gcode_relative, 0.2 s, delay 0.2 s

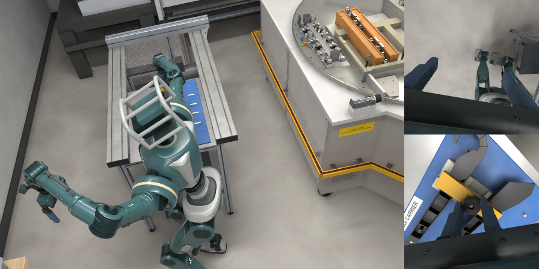R 253 -784 80, -1 1 -100, -37 -93 -1, 29. L 366 317 447, 0 0 -100, 0 -100 0, 110. Base. Camera -399 961 1560, 18 -66 -73, -98 -12 -14

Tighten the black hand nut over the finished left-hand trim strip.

T1 G91 G1 X-0.4 Y-0.6 Z-0.1 A-0.1 B0.0 C-25.9 S19.8
